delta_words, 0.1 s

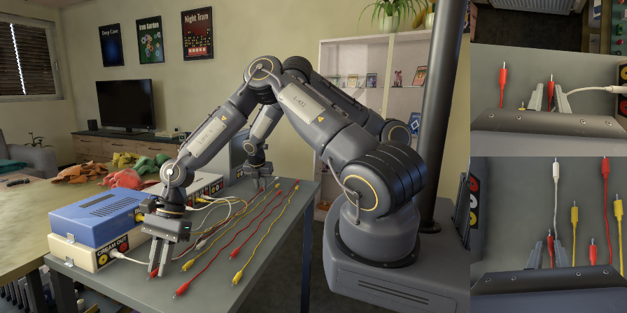R 101 402 1102, 16 91 38, 92 0 -39, 21. L -187 405 566, -20 91 -36, -88 0 48, 21. Base. Camera 1180, 0 24 97, 100 2 0

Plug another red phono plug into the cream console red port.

R down 3 away 1 tipaway 0 L away 1 tipaway 0 B500500500
